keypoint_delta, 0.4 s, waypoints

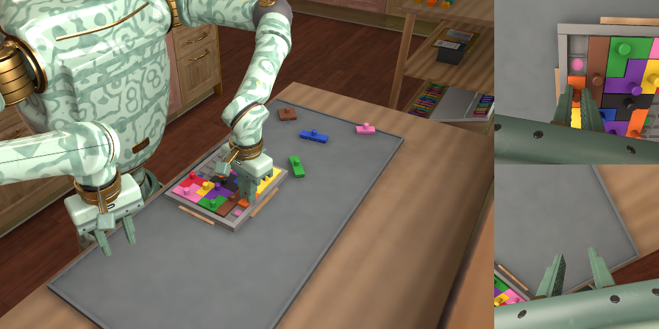R -247 573 511, 0 100 0, -83 0 -56, 34. L -20 648 711, -1 100 1, -69 -1 72, 12. Base. Camera 1491, -2 62 78, 100 3 0

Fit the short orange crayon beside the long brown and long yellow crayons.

R501500500499500501498499502 L500501500490501511511501489 B500501500
